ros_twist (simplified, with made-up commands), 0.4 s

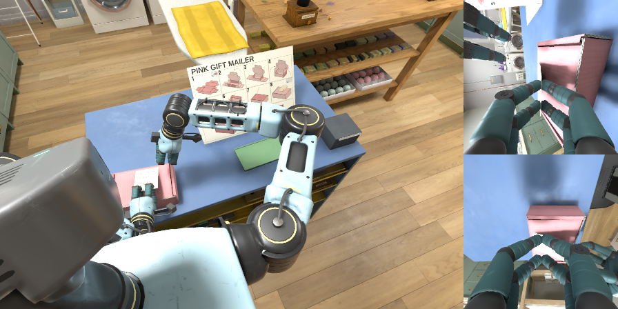R 467 -81 955, 9 34 -94, -99 12 -5, 0, tips 18 -5 130, 19 8 131, -19 8 131, -19 -5 131. L 401 1 909, 90 -10 -43, -43 5 -90, 0, tips 19 6 130, 19 -5 130, -19 -5 130, -19 5 130. Base. Camera -13 -121 1627, 52 -21 -83, -34 -94 2

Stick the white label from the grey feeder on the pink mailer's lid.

right_twist: {linear: {x: 0.022, y: 0.084, z: -0.014}, angular: {x: 0.27, y: 0.07, z: 0.03}}
right_gripper: {position: 0.000}
right_thumb: {thumb_x: 0.000, thumb_y: 0.000, thumb_z: 0.000}
right_index: {index_x: 0.000, index_y: 0.000, index_z: 0.000}
right_middle: {middle_x: 0.000, middle_y: 0.000, middle_z: 0.000}
right_ring: {ring_x: 0.000, ring_y: 0.000, ring_z: 0.000}
left_twist: {linear: {x: 0.001, y: 0.000, z: -0.014}, angular: {x: 0.00, y: 0.00, z: 0.00}}
left_gripper: {position: 0.000}
left_thumb: {thumb_x: 0.000, thumb_y: 0.000, thumb_z: 0.000}
left_index: {index_x: 0.000, index_y: 0.000, index_z: 0.000}
left_middle: {middle_x: 0.000, middle_y: 0.000, middle_z: 0.000}
left_ring: {ring_x: 0.000, ring_y: 0.000, ring_z: 0.000}
cmd_vel: {linear: {x: 0.000, y: 0.000}, angular: {z: 0.000}}
